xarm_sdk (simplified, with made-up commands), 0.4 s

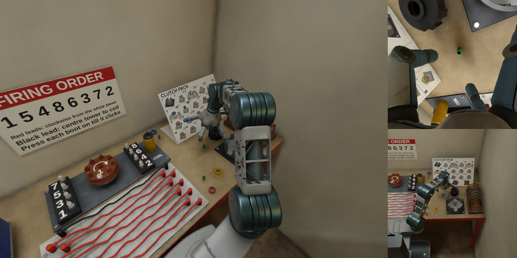R 472 -387 973, 21 5 -98, -35 94 -3, 79, tips 0 -47 158, 124 0 138, 0 52 158, -124 0 138. Base. Camera 3 107 1566, 57 -51 -64, -66 -75 0
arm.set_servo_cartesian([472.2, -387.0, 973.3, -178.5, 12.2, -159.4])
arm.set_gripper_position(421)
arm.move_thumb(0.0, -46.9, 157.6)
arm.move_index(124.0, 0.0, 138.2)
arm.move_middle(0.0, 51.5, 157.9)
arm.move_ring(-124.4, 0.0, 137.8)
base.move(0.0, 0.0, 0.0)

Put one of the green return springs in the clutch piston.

arm.set_servo_cartesian([471.6, -385.5, 962.3, -179.3, 8.4, -164.7])
arm.set_gripper_position(230)
arm.move_thumb(0.0, -27.4, 157.6)
arm.move_index(124.1, 0.0, 138.0)
arm.move_middle(0.0, 31.6, 157.9)
arm.move_ring(-124.4, 0.0, 138.0)
